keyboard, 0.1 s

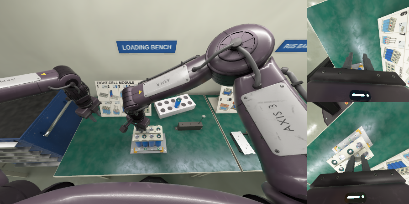R -74 538 266, 0 100 -1, -88 1 48, 19. L -333 513 329, 0 100 0, 32 0 95, 31. Base. Camera 738, 0 75 66, 100 0 0

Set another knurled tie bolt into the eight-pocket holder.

R> f5 x19
